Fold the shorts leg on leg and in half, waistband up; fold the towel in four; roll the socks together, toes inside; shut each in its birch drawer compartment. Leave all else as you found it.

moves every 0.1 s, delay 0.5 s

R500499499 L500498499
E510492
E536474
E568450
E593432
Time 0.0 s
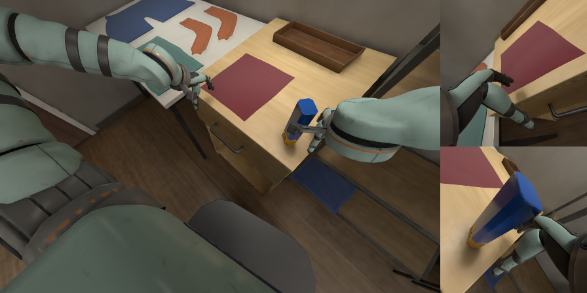C563 R554591300500600500550500587080t513490603i518589604m503590605e593500250 L476592344500600500450500413081t513510603i518411604m503410605e402511303 E531551

E600427
R500498498 E586437
E555459
hold
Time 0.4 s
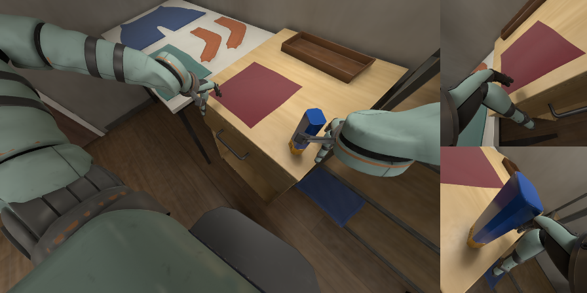C557 R562593291500600500560500580080t513490603i518589604m503590605e594502237 L490594344500600500440500420081t513510603i518411604m503410605e411513314 E538545

hold
hold
hold
hold
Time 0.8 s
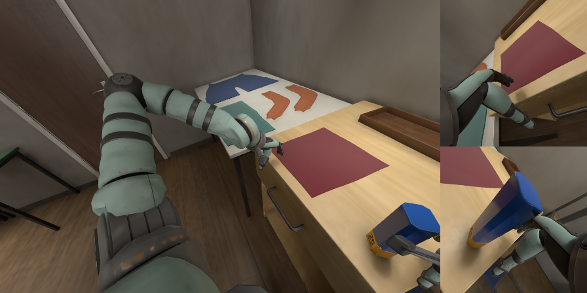C536 R579600261500600500585500552080t513490603i518589604m503590605e589509199 L532601338500600500414500448081t513510603i518411604m503410605e447520338 E560529

hold
B499500500
B491500500
B478500500
B463500500
B452500500
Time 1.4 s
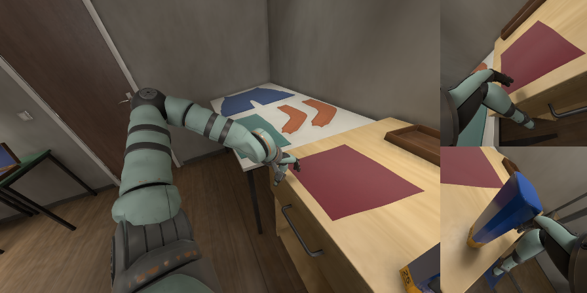C534 R580601258500600500587500549080t513490603i518589604m503590605e588510196 L535602336500600500413500451081t513510603i518411604m503410605e451521340 E562528

B446500500
B447500500
B453500500
B463500500
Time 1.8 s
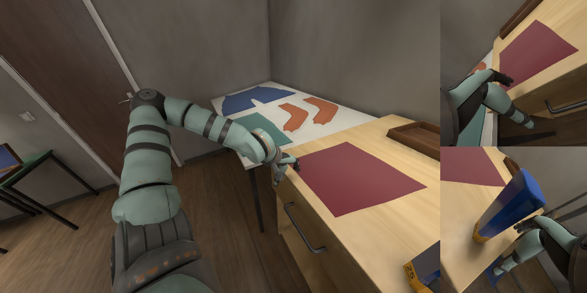C534 R579601258499600499587501549080t513490603i518589604m503590605e585509194 L534602335499600499413499451081t513510603i518411604m503410605e448521338 E562528

B477500500
L502500500
B499504499
B500511497
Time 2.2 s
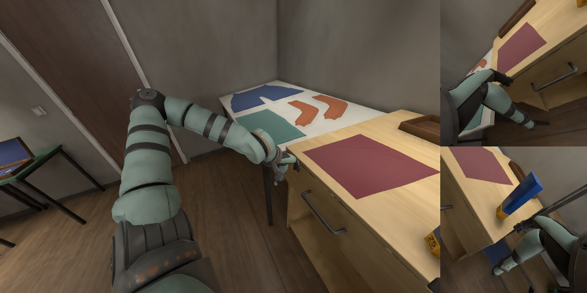C534 R581600259500600500587500549080t513490603i518589604m503590605e589510196 L536602337500600500413500451081t513510603i518411604m503410605e453521341 E562528

B499519495
B498525494
B497531492
B496537490
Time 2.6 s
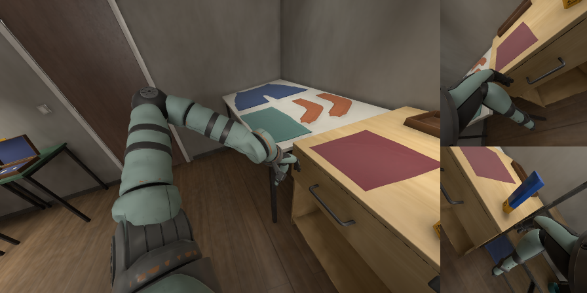C534 R581601259500600500587500549080t513490603i518589604m503590605e588511196 L536602337500600500413500451081t513510603i518411604m503410605e452521340 E562528

B496543489
B496549487
B496554486
B495558485
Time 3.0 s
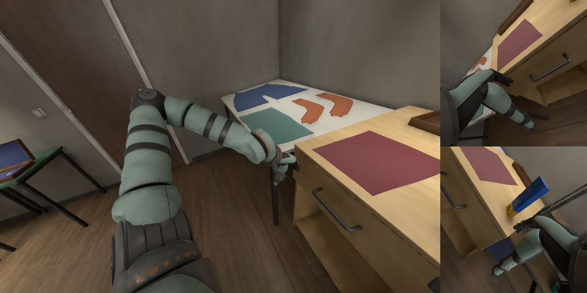C534 R580600259500600500587500549080t513490603i518589604m503590605e588510196 L535602336500600500413500451081t513510603i518411604m503410605e451521340 E562528

B495561484
B495564483
B495567482
B494569482
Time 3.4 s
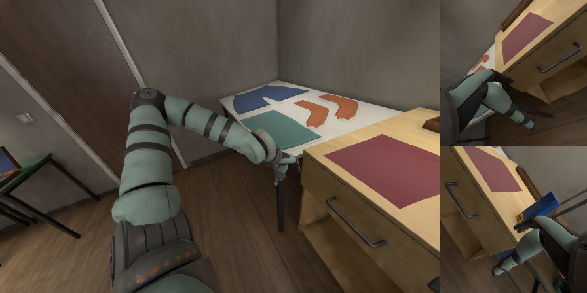C534 R580601259500600500587500549080t513490603i518589604m503590605e587510196 L535602336500600500413500451081t513510603i518411604m503410605e451521340 E562528

B494571482
B495571481
B495570481
B494570482
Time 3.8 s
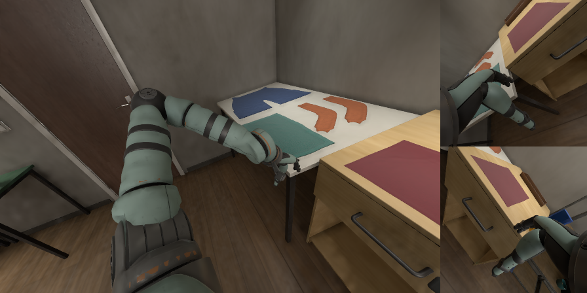C534 R580601259500600500587500549080t513490603i518589604m503590605e588510196 L535602336500600500413500451081t513510603i518411604m503410605e451521340 E562528

B494569482
B495566482
B495563483
B495560485
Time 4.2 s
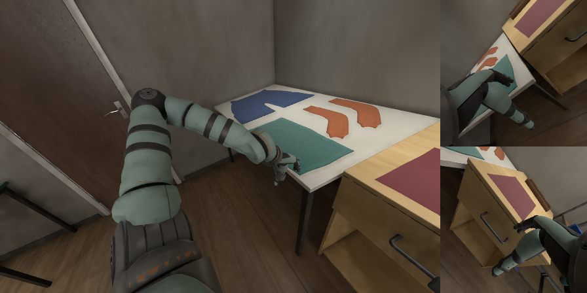C534 R580601258500600500587500549080t513490603i518589604m503590605e588510195 L535602336500600500413500451081t513510603i518411604m503410605e452521339 E562528

B495557486
B496552486
B496546487
B496541489
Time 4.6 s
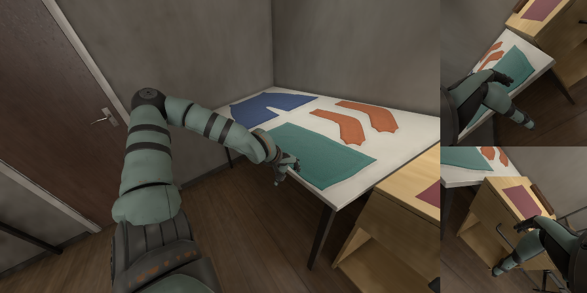C534 R580601258500600500587500549080t513490603i518589604m503590605e588510195 L535602336500600499413500451081t513510603i518411604m503410605e452521339 E562528

B497535491
B498529493
B498522494
B498516496
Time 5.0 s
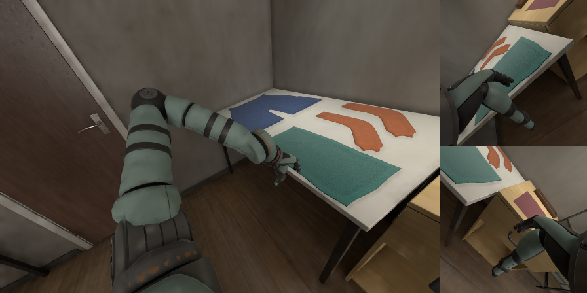C534 R580600258500600500587500549080t513490603i518589604m503590605e589510195 L535602336500600499413500451081t513510603i518411604m503410605e452521339 E562528

B499509498
hold
hold
hold
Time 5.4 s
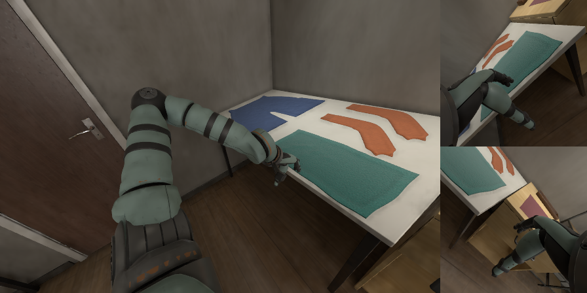C534 R580601258500600500587500549080t513490603i518589604m503590605e588510194 L535602336500600499413500451081t513510603i518411604m503410605e452521339 E562528

E488499
E464497
E431494
E400491
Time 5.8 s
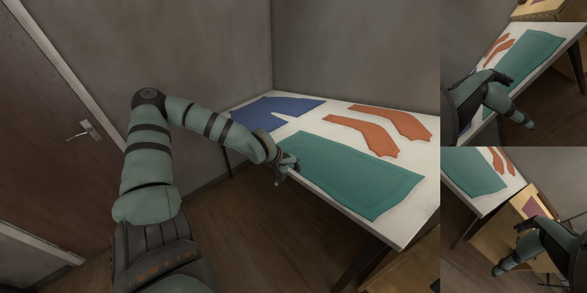C534 R580601258500600500587500549080t513490603i518589604m503590605e588510195 L535602336500600500413500451081t513510603i518411604m503410605e452521339 E562528

E375489
E359488
E355487
E363488
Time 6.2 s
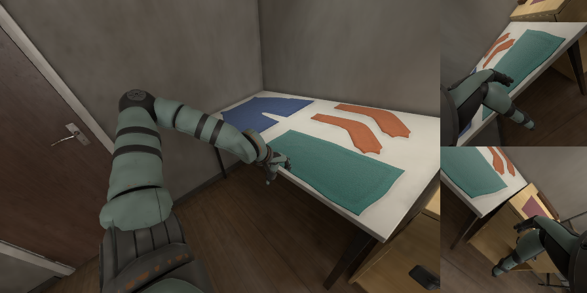C536 R575600268500600500580500560080t513490603i518589604m503590605e591510207 L521602339500600500420500440081t513510603i518411604m503410605e437521332 E555527

E383489
E413492
E449495
hold
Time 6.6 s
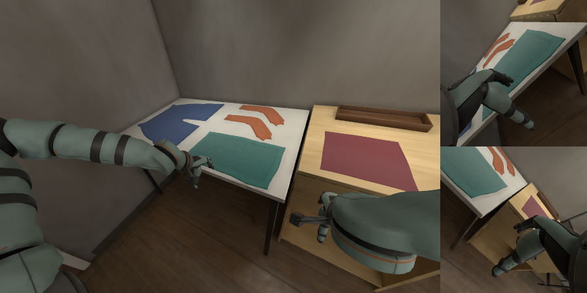C539 R541599300500600500535500594080t513490603i518589604m503590605e588508257 L457600330500600500465500406081t513510603i518411604m503410605e391519279 E521524

hold
hold
hold
hold
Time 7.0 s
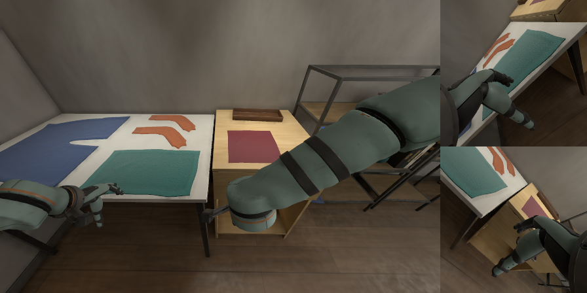C538 R508599309500600500494500600080t513490603i518589604m503590605e568508289 L419600303500600500506500400081t513510603i518411604m503410605e379519228 E497522

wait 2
R500500497499501501500
R497505491495503504500
R492512484489505509500e504513507
R487516476483509513500e506520510
R483518468477513517500e510529513
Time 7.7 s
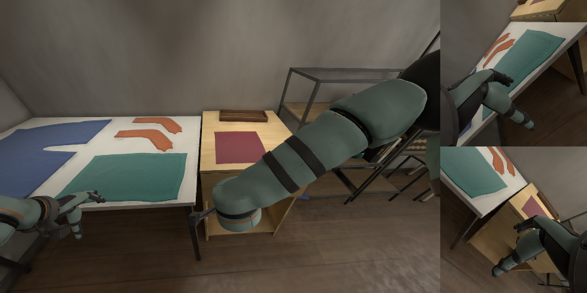C537 R506599309500600500491500600080t513490603i518589604m503590605e566508290 L417600300500600500509500400081t513510603i518411604m503410605e379519225 E495522

R479518461472518521500e514537514
R475515456466523523500e515542513
R472508453459527524500e518548511
R470498455453532525500e521554507
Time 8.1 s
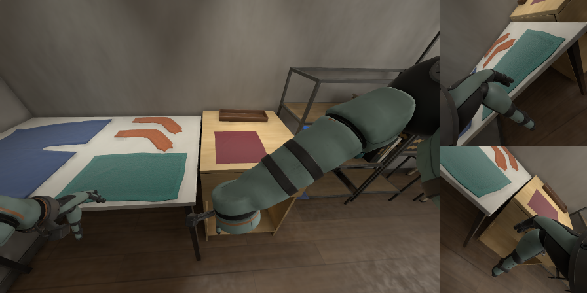C537 R502604302488598484499516599080t513490603i518589604m503590605e567513293 L417600300500600500509500400081t513510603i518411604m503410605e379519225 E495522

R469488461447537524500e526560503
R471478471442541523500e528563497
R476471486437543521500e530565490
R483467503432544520500e533566482
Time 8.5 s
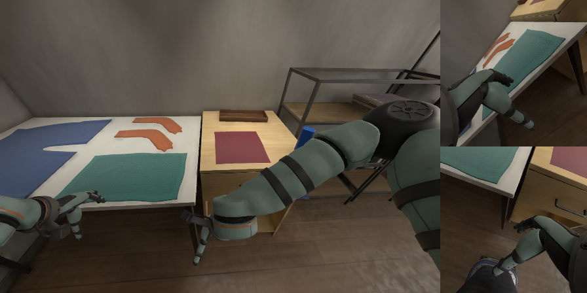C537 R489610283448570452516564575080t513490603i518589604m503590605e573531299 L417600300500600500509500400081t513510603i518411604m503410605e379519225 E495522

R494469520428544519500
R506475536426543518500
R519485548425542519500
R533497555426541521500
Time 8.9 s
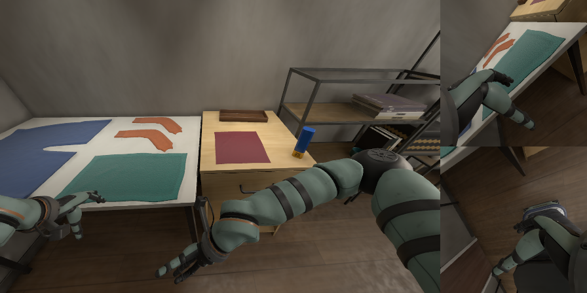C537 R475599271406505466509599489080t513490603i518589604m503590605e584557298 L417600300500600500509500400081t513510603i518411604m503410605e379520225 E495522

R546508557430539523500e530551444
R556517553435538526500e526543442
R563522547442539529500e521535442
R569525539451539530500e516528444
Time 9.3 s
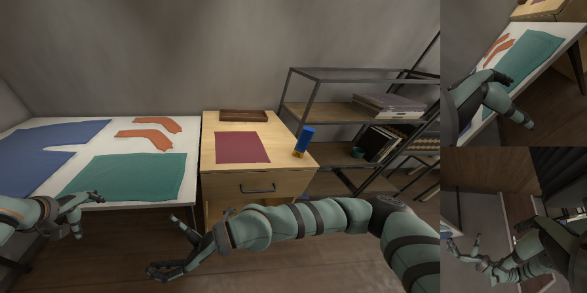C537 R476589288411485544454532418080t513490603i518589604m503590605e598581285 L416600300500600500509500400081t513510603i518411604m503410605e379520225 E495522

R572525530461539530500e512523446
R573524521469538528500e509519450
R571522512476536525500e506514455
R564519504482532520500e503510461
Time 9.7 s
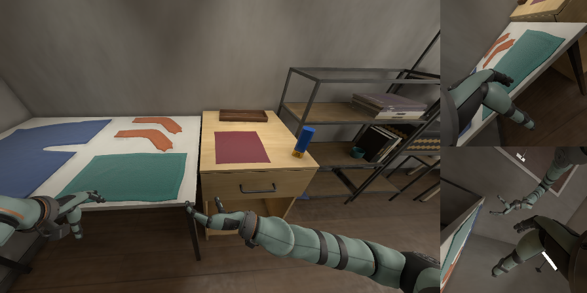C537 R500597313449527582423443471080t513490603i518589604m503590605e611598262 L416600300500600500509500400081t513510603i518411604m503410605e378519225 E495522

R555516499487528516500e501507468
R543512496491522512500e500505475
R531508495495516508500e499504483
R518504497497509504500
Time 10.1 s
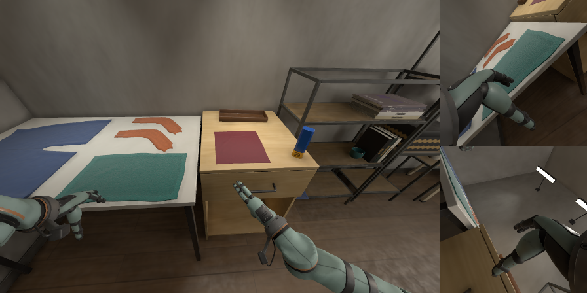C537 R532609323478554581458420542080t513490603i518589604m503590605e616605240 L416600300500600500509500400081t513510603i518411604m503410605e378519225 E495522

R507500499499504501500
hold
hold
R500499499
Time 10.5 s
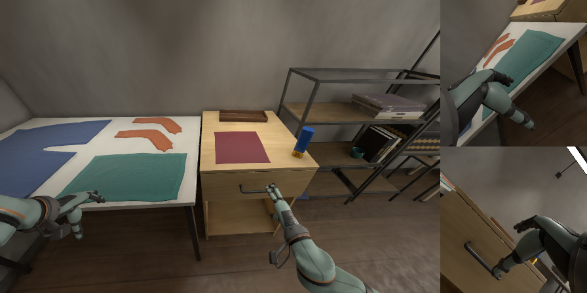C537 R552615323492564577491423563080t513490603i518589604m503590605e617606229 L416600300500600500509500400081t513510603i518411604m503410605e379519226 E495522

hold
R500500501t500505501i500495501m500494500
R499503505t500511501i500489501m500489500
R499506508i500488501m500488500
